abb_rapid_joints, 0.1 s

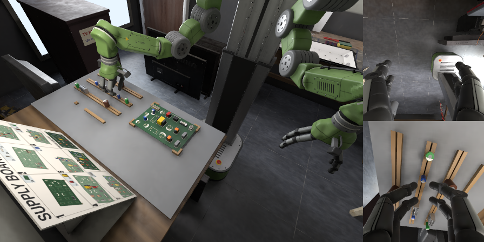R joints 22 3 43 69 119 139 86, 505 -409 69, 5 -16 -99, 97 26 0, 23, tips 19 -19 147, 18 20 147, -18 19 147, -18 -20 147. L joints 32 -37 86 67 68 -158 126, 370 378 117, 0 0 -100, 0 -100 0, 126, tips 18 74 147, 18 -74 147, -18 -74 147, -18 74 147. Torso joints 766. Base. Camera 844 175 579, -56 -33 -76, -57 82 5
T_ROB_R: MoveAbsJ [22.4,2.6,43.1,69.0,118.6,139.1,86.3], vmax, fine, tool0;
T_ROB_R: g_MoveTo 23.0;
T_ROB_R: Set_thumb [18.5,-19.2,146.7];
T_ROB_R: Set_index [18.4,19.8,146.7];
T_ROB_R: Set_middle [-18.4,19.4,146.5];
T_ROB_R: Set_ring [-18.4,-19.5,146.5];
T_ROB_L: MoveAbsJ [32.1,-36.7,86.5,66.6,68.4,-157.6,126.3], vmax, fine, tool0;
T_ROB_L: g_MoveTo 126.1;
T_ROB_L: Set_thumb [18.4,74.0,146.6];
T_ROB_L: Set_index [18.4,-74.1,146.5];
T_ROB_L: Set_middle [-18.4,-74.1,146.5];
T_ROB_L: Set_ring [-18.4,74.1,146.5];
Set_torso [765.9];
Set_base [0.0,0.0,0.0];

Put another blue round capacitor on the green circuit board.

T_ROB_R: MoveAbsJ [22.4,2.6,42.8,69.1,118.8,138.8,86.7], vmax, fine, tool0;
T_ROB_R: g_MoveTo 23.6;
T_ROB_R: Set_thumb [18.5,-20.1,146.8];
T_ROB_R: Set_index [18.4,19.9,146.8];
T_ROB_R: Set_middle [-18.4,19.5,146.5];
T_ROB_R: Set_ring [-18.4,-19.6,146.5];
Set_base [0.0,0.1,0.0];
